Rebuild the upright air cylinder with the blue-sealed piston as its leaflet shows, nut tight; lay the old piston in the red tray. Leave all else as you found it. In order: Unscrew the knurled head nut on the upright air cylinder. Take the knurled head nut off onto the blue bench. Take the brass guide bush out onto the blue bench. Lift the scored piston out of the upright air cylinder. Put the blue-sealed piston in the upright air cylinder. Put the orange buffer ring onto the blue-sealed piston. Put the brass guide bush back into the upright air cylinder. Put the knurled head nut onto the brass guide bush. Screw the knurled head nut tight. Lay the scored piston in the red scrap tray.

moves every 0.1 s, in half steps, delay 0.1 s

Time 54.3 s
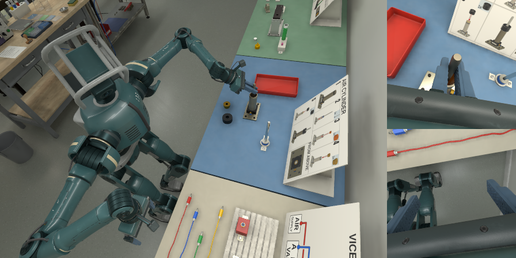C554 R436703300500600499473499404110e369674277 L551710452581558488486500401011e467674521

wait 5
L499498498
hold
hold
hold
L500476500
L498452501
L498430501e497478499
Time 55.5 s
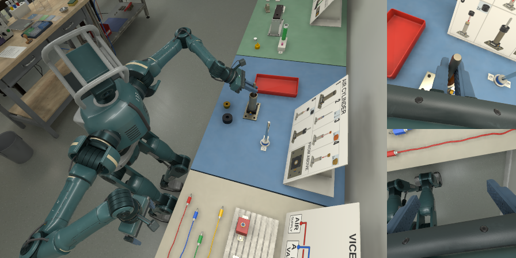C554 R436703300500600499473499404110e369674277 L551707451581558488486500401011e467673521

L500420500e497472499
L500414500e499470496
L500418500
L500436500
L500456500
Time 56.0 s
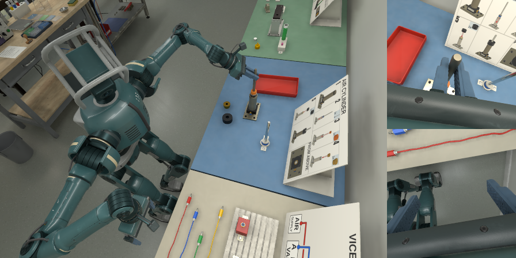C554 R436703300500600499473499404110e369675277 L551686451581558488486500401011e467667521

L500476500
hold
hold
hold
L488500527499502498500
L478498559
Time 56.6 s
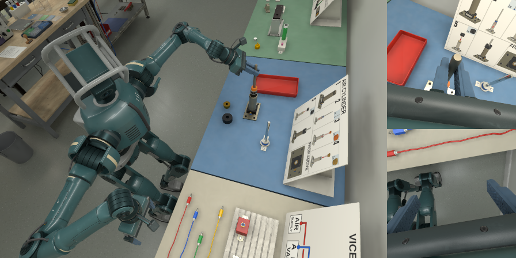C554 R436703300500600499473499404110e369674277 L551682451581558488486500401011e467665520

L469496587500502500500
L465500599500502500500
L463516600500504500500
L466534595500504500500
L473564575502504499500
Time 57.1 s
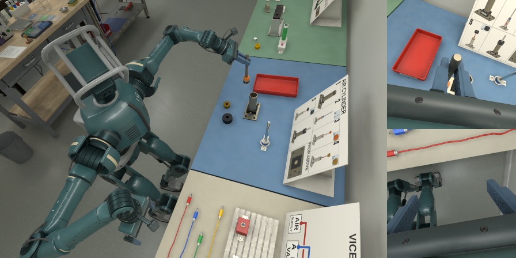C554 R436703300500600499473499404110e369674277 L543683473581557486483500401011e449674533

L482590551500504500500
L490604527500504500500
L496604512
L497588503501502502500e485510501
L498566501e496510499
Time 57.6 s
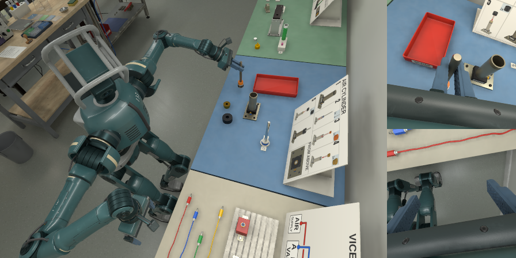C554 R436703300500600499472499404110e369674276 L539706485581557484480500402011e434682538

L500542500500502500500
L500528500
L500514500
hold
hold
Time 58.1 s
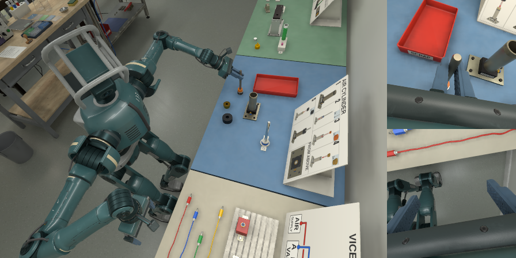C554 R436703300500600499473499404110e369674277 L539718485580557482479500402011e433683538

L498500501500500500523
hold
hold
hold
L496498501500500500506
